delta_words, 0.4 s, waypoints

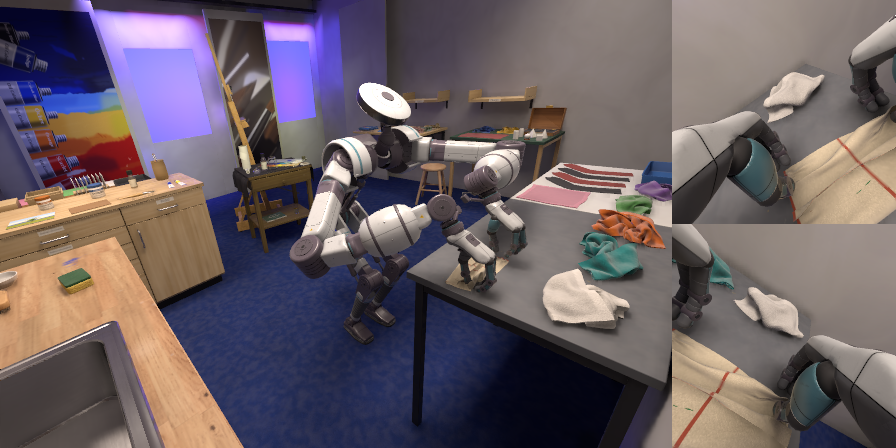R 380 581 790, 1 100 0, 65 0 -76, 20, tips 22 38 153, 30 78 155, 6 78 155. L 530 562 933, -1 100 1, -65 -2 76, 20, tips 21 -38 153, 30 -78 154, 5 -78 154. Base. Camera 1407, -3 41 91, 100 8 0

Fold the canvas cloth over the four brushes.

R right 1 up 7 near 1 open 1t500500500i500500500m500500500 L right 0 open 1t501500500i500500500m500500500
